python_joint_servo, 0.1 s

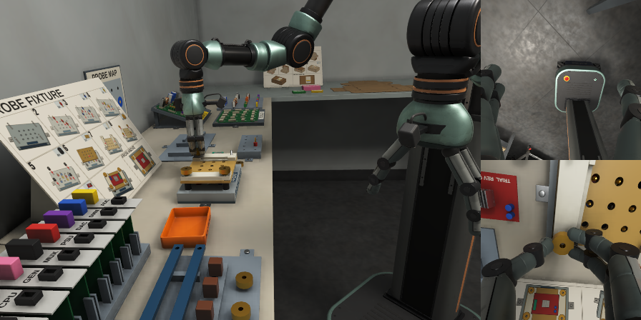R joints 23 17 72 15 -95 -62, 534 -365 82, 0 0 -100, 55 84 0, 14, tips 0 -16 145, 12 15 146, -12 15 146. L joints 13 -9 94 -10 -106 89, 484 183 114, 0 0 -100, 0 -100 0, 126, tips 0 75 145, 12 -74 147, -12 -74 147. Torso joints 880. Base. Camera 941 367 348, -56 -75 -35, -79 61 -5
right.servo_j([0.397, 0.289, 1.255, 0.269, -1.663, -1.082])
right.gripper.move(0.014)
right.move_thumb(0.000, -0.016, 0.145)
right.move_index(0.012, 0.015, 0.146)
right.move_middle(-0.012, 0.015, 0.146)
left.servo_j([0.228, -0.165, 1.632, -0.167, -1.859, 1.560])
left.gripper.move(0.126)
left.move_thumb(0.000, 0.075, 0.145)
left.move_index(0.012, -0.074, 0.147)
left.move_middle(-0.012, -0.074, 0.147)
torso.move(0.880)
base.move(0.000, 0.000, 0.000)

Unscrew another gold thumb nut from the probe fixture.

right.servo_j([0.400, 0.288, 1.255, 0.267, -1.667, -1.588])
right.gripper.move(0.000)
right.move_thumb(0.000, -0.003, 0.140)
right.move_index(0.012, 0.005, 0.142)
right.move_middle(-0.012, 0.005, 0.142)
